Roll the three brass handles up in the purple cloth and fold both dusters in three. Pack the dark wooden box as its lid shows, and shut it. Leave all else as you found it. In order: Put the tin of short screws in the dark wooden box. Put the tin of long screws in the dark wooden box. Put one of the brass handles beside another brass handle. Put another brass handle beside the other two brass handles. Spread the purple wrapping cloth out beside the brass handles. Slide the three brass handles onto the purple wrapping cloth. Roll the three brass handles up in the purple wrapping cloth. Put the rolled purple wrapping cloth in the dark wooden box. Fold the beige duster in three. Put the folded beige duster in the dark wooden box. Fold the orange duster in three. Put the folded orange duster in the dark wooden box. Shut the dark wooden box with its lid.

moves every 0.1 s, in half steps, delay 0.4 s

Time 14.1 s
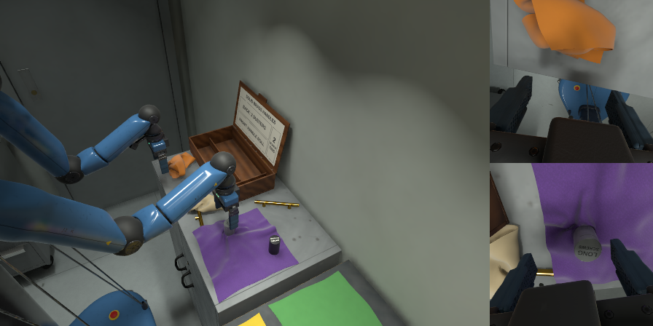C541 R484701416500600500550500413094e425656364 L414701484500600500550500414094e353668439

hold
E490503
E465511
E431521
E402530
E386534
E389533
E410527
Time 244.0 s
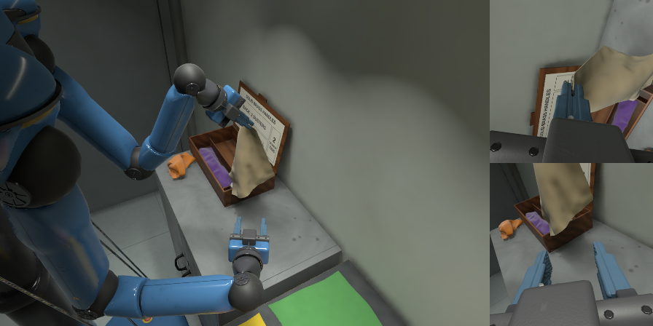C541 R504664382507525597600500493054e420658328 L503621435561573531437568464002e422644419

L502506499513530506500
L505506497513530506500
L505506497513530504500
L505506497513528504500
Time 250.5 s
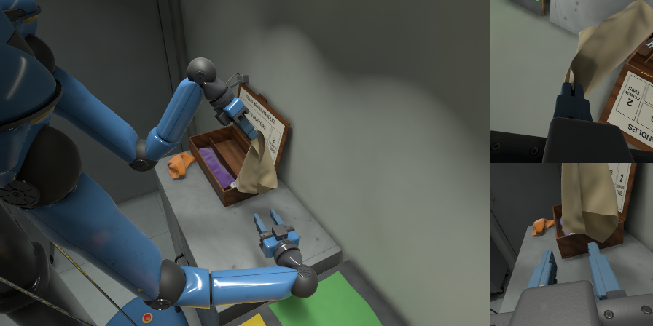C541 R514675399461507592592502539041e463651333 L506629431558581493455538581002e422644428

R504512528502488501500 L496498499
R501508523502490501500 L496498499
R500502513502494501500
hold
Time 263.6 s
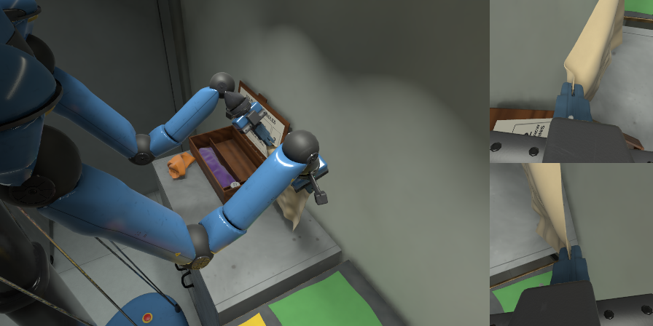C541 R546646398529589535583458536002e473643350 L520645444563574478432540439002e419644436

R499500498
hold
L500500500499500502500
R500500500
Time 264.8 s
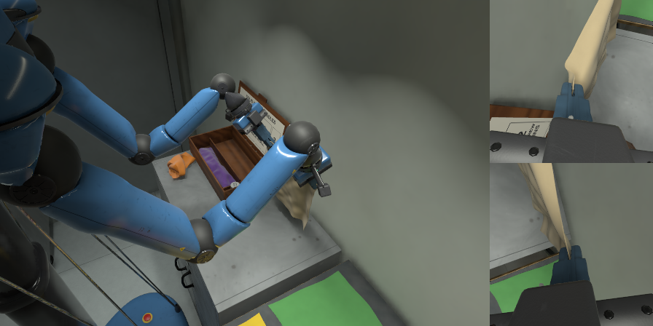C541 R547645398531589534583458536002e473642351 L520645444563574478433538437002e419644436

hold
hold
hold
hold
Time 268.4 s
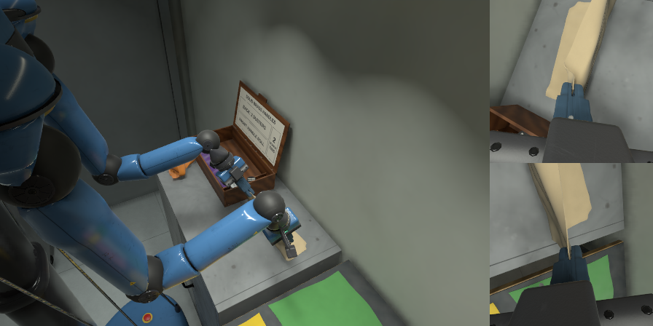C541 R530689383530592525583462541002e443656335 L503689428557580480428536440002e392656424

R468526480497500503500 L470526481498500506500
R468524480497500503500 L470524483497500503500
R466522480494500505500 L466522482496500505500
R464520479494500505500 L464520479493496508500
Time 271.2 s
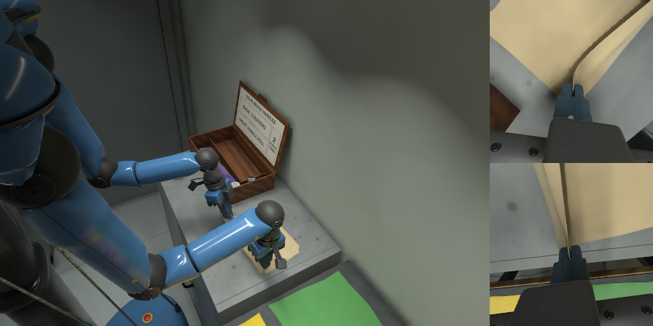C541 R515707376497600501586502551002e447655338 L486707421524596484463494407002e393656423

R514510510493498510500 L512512510497478518500
R514512510492498512500 L512512510497478518500
R514512510492496512500 L510512509497478516500
R512512510493496510500 L510514507497476516500
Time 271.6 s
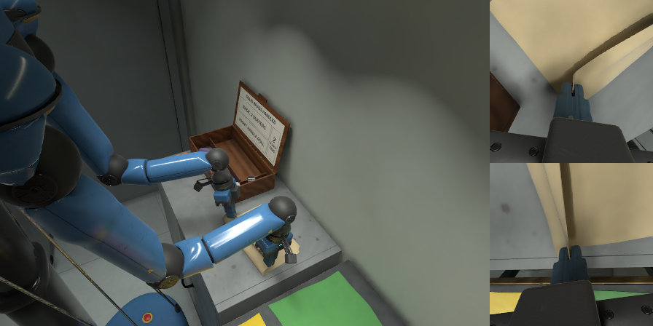C541 R518709378488599495584513553002e456652343 L489709423515598486481489402002e400654424

R512512510493498510500 L510514507497476516500
R512514510493498510500 L510516509497478516500
R510514507493498510500 L510516507497478516500
R505508504 L507508504499486510500
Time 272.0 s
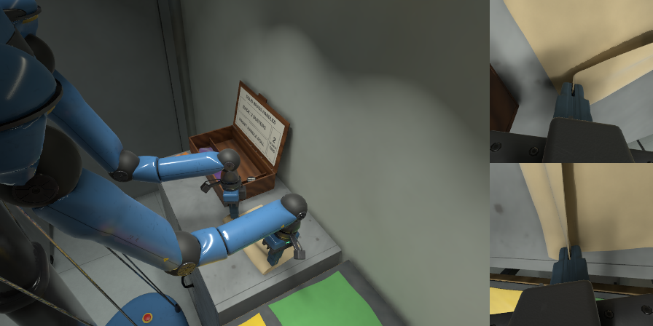C541 R521712381479597488581524554002e464648348 L491712425505599485500485401002e409650425

hold
hold
hold
hold
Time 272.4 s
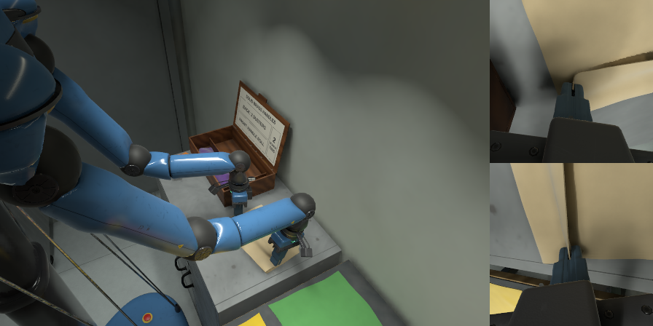C541 R524715382472595483578532553002e472642353 L494715427496599484516484403002e417647426

hold
L500502500
R501500502
hold
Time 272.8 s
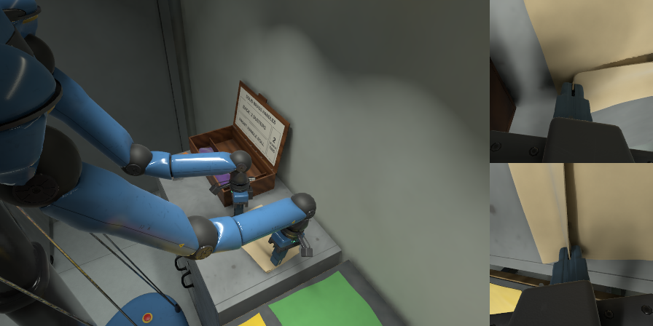C541 R523715382472595484578532553002e472642353 L493715427496599484516485403002e417647426

R500498500
hold
hold
hold
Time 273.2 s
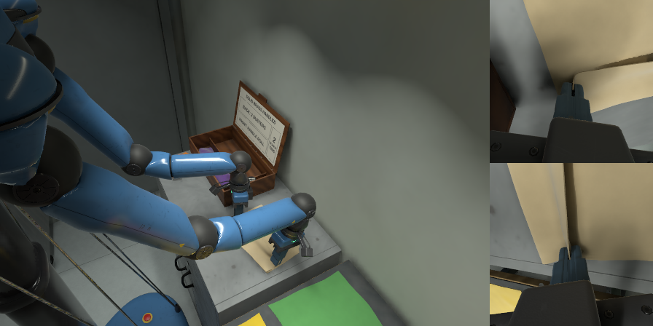C541 R524715383472595484578532553002e472642353 L493715427496599484516485403002e417647426

R500500500500498500509 L500498500500500500515
L500498500500500500509
hold
hold
hold
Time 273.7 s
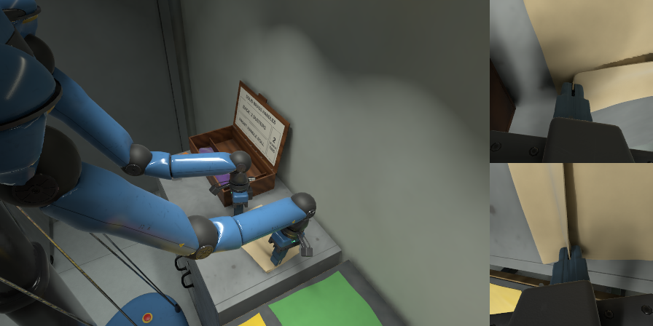C541 R524715382472595484578532554002e472642353 L493715427496599484516485403002e417647426

L500500500
R500498500500500500511 L500500500500500500511
hold
R500500500
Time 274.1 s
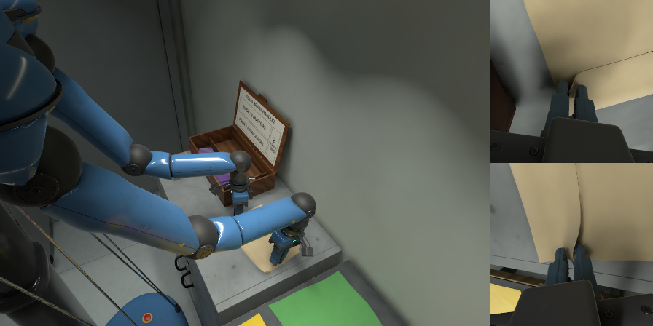C541 R524715382473595484578532554011e472642353 L493715427496599484516485403011e417647426

hold
R500496500 L500498500
R502486501 L500486500500502500500
R503476503501500498505 L501472502500506500500
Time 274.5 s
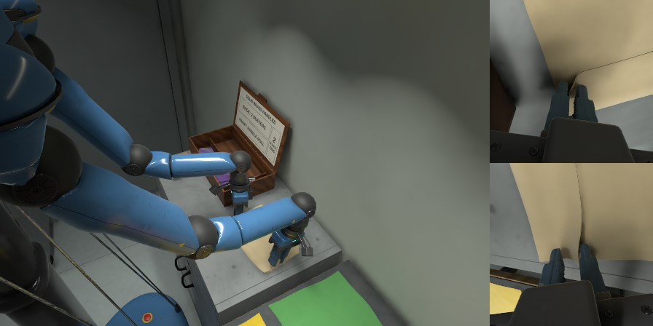C541 R524715382473595483578532554022e472642353 L493715427496599484516485403022e417647426

R505468504 L503466503501508498500
R507466504502500499500 L507466504501510498505
R512476508504500495497 L510476507502520499500
R515488513504500493500 L516486509505530497500
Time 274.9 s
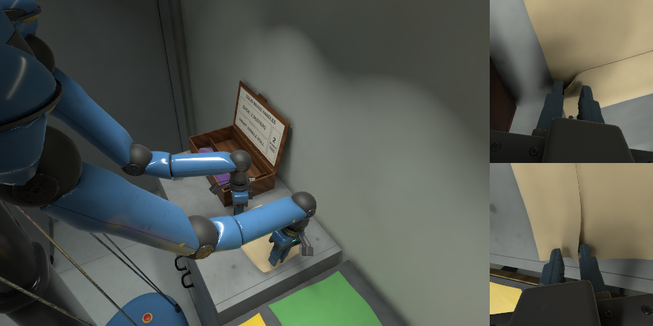C541 R524713383473595484578532554022e472642353 L493713427496599484515485402022e417647426

R518492518505500491500 L522494511505534497500
R522494523505500491500 L528494510504536495504
R524496526507500492500 L532494511504536495497
R523496528507500492500 L533496514506536495500
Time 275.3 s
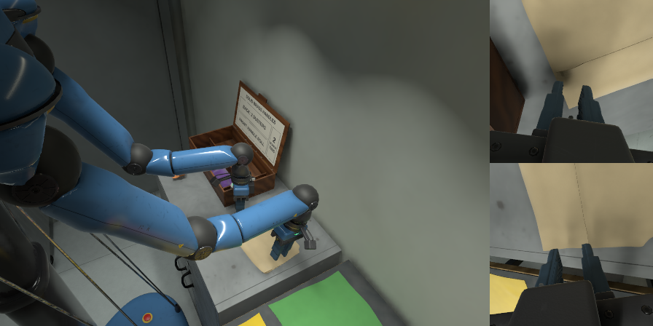C541 R526707384476596486579528555027e472642353 L495707428496599486502486401022e419645427

R522496525505498491500 L532498513506536495500
R522496525505498489500 L530498513503534497500
R519500522507500492500 L527500514503534497500
R519504522507500492500 L523502513506532495500
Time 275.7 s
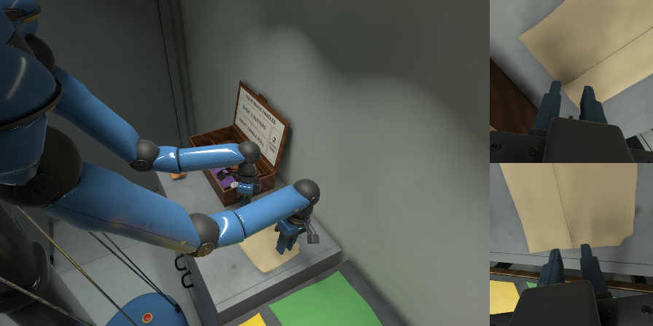C541 R531706389482598490580520556024e473641355 L502706431496599490475489404027e426641427

R519508522505500491500 L522506511506532495500
R519510522505500491500 L522510511504532495500
R517512520505498491500 L523514513504532495500
R517516520505498491500 L521518513504532495500
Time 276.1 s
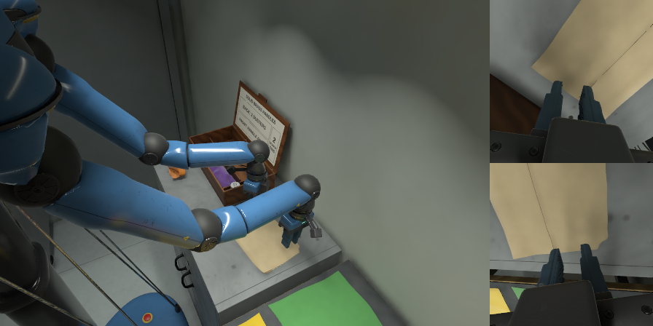C541 R536706395489599494581513557024e475639357 L508706434496600494449493414024e433636428

R517520522507500492500 L520520510504530495500
R515518519506500493500 L518520509505528497500
R509510511504500495500 L510510507502518499500
L504502501501506498500
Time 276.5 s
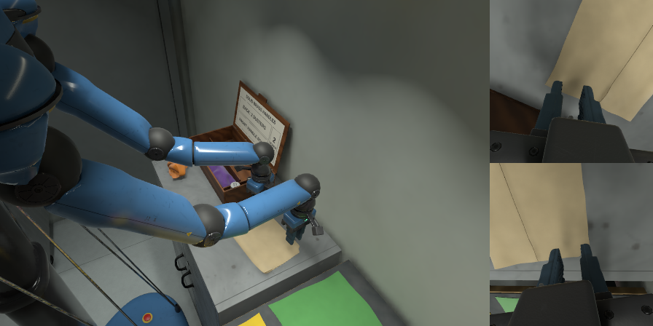C541 R540709399496600497581505558024e476637359 L513709436499600498429497429024e438631429

hold
hold
L498498499
hold
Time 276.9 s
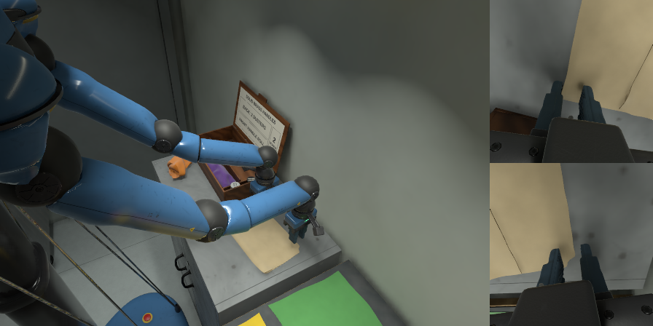C541 R543712403500600500581500558024e477636360 L517712438500600500418500442024e441627429

R500506500 L500506500
R498516499 L500516500
R496524499 L500522500500500500504
R496526501 L500524500
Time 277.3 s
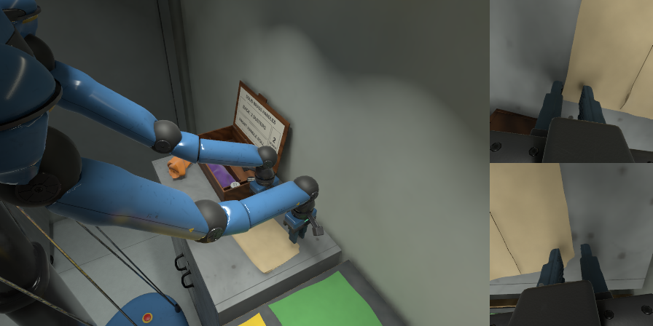C541 R543712403500600500581499558024e477636360 L516712438501600500418501442024e441627429

R496518501 L500516500
L498506499
R498500499 L498500499500500500497
hold
